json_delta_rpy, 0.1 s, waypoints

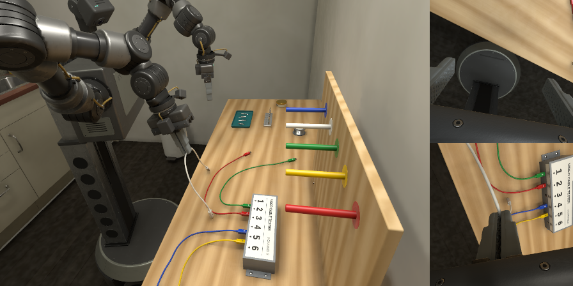R 388 -398 210, 29 -7 -95, 93 -23 30, 2. L 457 -8 226, 0 0 -100, 0 -100 0, 110. Base. Camera 495 -1017 604, -3 85 -53, 100 -2 -9

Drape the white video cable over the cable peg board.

{"right": {"position": {"x": 12.1, "y": -3.5, "z": 35.6}, "rotation": {"roll": -0.6, "pitch": -3.1, "yaw": 0.0}, "grip": 0.00}, "left": {"position": {"x": 0.3, "y": -0.3, "z": 0.1}}, "base": {"forward": -0.4, "left": 0.0, "turn_left": 0.0}}
